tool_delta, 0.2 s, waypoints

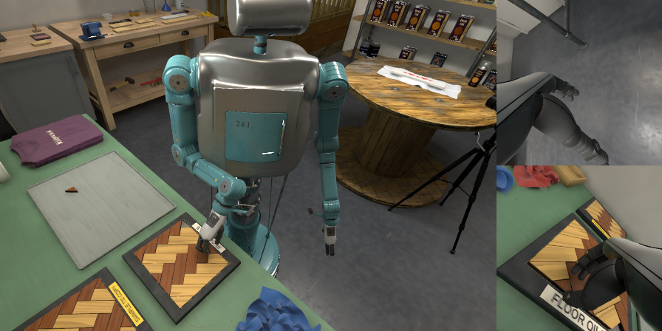R -69 827 518, -1 100 0, -67 -1 -74, 30, tips 16 24 125, 24 69 126, 6 69 125. L 450 1105 741, 22 91 35, -5 -34 94, 96, tips 15 12 123, 21 -106 124, 4 -106 125. Base. Camera 1680, 4 66 75, 100 -7 0

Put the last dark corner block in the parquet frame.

R472510489500501512502t499499500i500500500m500500500 L500500500 B500500500
